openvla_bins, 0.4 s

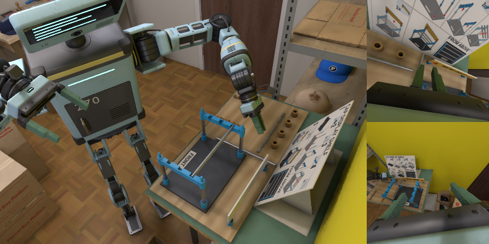R -275 -4 654, 83 54 15, -30 66 -69, 110. L 300 29 1041, 39 91 15, -53 35 -77, 20. Base. Camera 937, -10 -71 -70

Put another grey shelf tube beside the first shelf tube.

128 128 128 128 128 128 255 119 165 183 125 141 133 45 128 128 128
